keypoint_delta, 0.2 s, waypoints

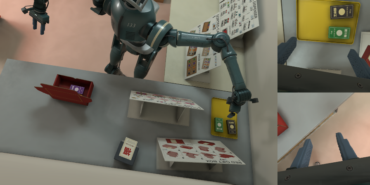R -536 1067 795, -30 87 -40, -80 -1 60, 50. L 631 1088 334, 24 97 1, -29 8 -95, 108. Base. Camera 1313, 7 93 35, 100 -8 0

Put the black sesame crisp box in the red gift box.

R500500500 L515543472554484490528487497 B500500500
